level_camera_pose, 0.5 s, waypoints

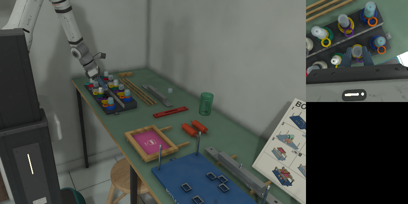R -248 520 1213, 48 87 9, 19 0 -98, 25. Base. Camera 631, 2 45 89, 100 -3 0
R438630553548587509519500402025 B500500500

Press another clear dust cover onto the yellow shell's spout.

R437633553548588509518500402020
